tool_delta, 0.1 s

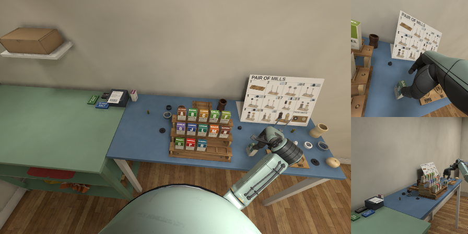R 422 685 405, -8 97 22, 61 -13 78, 31, tips 19 22 149, 20 90 150, 8 53 89, -13 48 79. Base. Head 5 50. Camera 808, 0 77 64, 100 0 0

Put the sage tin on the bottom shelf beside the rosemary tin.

R500500499495499517501t500500500m500500500r500500500 B500500500
